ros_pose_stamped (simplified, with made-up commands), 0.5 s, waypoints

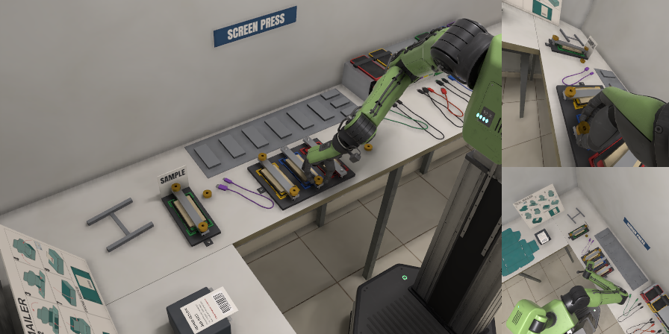R 283 -352 52, -2 5 -100, 69 -72 -5, 23, tips 13 27 125, 23 64 125, 5 65 125, -10 43 56. Base. Camera 994 439 1128, -37 -61 -70, -86 52 -1
pose: {position: {x: 0.2831, y: -0.3516, z: 0.0521}, orientation: {x: -0.927, y: -0.374, z: 0.001, w: 0.028}}
gripper: {position: 0.0227}
thumb: {thumb_x: 0.0131, thumb_y: 0.0268, thumb_z: 0.1246}
index: {index_x: 0.0234, index_y: 0.0638, index_z: 0.1251}
middle: {middle_x: 0.0046, middle_y: 0.0651, middle_z: 0.1253}
ring: {ring_x: -0.0099, ring_y: 0.0428, ring_z: 0.0556}
base: {forward: 0.0000, left: 0.0000, turn_left: 0.000}

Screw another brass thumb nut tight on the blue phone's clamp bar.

pose: {position: {x: 0.2817, y: -0.3523, z: 0.0518}, orientation: {x: -0.774, y: -0.633, z: -0.001, w: -0.002}}
gripper: {position: 0.0345}
thumb: {thumb_x: 0.0152, thumb_y: 0.0220, thumb_z: 0.1239}
index: {index_x: 0.0238, index_y: 0.0716, index_z: 0.1245}
middle: {middle_x: 0.0056, middle_y: 0.0709, middle_z: 0.1249}
ring: {ring_x: -0.0099, ring_y: 0.0409, ring_z: 0.0625}
base: {forward: -0.0001, left: 0.0000, turn_left: 0.000}
